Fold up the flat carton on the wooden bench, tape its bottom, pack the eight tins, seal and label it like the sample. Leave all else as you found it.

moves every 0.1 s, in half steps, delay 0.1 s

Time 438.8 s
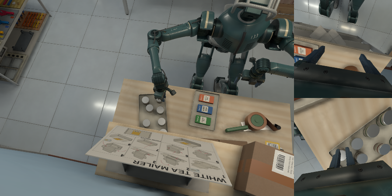C568 R504784359512598483458489410017e494741444 L630777378500600500598500480110e703733369

R422508468500566494500
R421508470500566494500
R421508470500566492500
R419508469498566491500
R420508467498566493500
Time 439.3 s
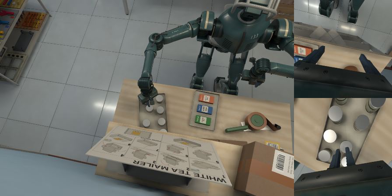C568 R483786351508597477414495449017e496742438 L630777378500600500598500480110e703733369

R421508470500564494500
R427506471500560492500
R452504480499540496500
hold
hold
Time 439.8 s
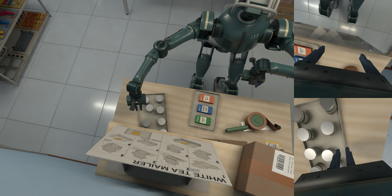C568 R467788344502597474400500494017e503741424 L630777378500600500598500480110e703733369

hold
R497542503500504500500
R496578507500510500500
R495576509
R499544502
